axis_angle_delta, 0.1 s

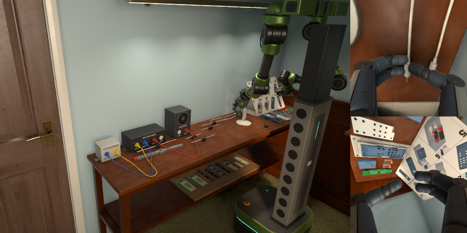R 266 -312 204, 54 -43 -72, 81 51 30, 20, tips 0 -19 130, 12 18 131, -12 18 130. L 501 -86 8, 4 0 -100, 100 -7 4, 1, tips 0 8 126, 12 -9 130, -12 -12 131. Base. Camera -836 1641 820, 73 -58 -37, -61 -79 2

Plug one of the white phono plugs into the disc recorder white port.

right position: 0.0 0.0 0.0; rotation: -0.49 -0.87 -0.01 0.1; gripper: 2.0; thumb: 0.0 0.0 0.0; index: 0.0 0.0 0.0; middle: 0.0 0.0 0.0
left position: -0.5 0.8 4.0; rotation: 0.54 -0.81 0.23 2.2; gripper: 0.0; thumb: 0.0 -2.0 -1.7; index: 0.0 2.0 -1.4; middle: 0.0 2.2 -1.5
base: 0.0 0.0 0.0
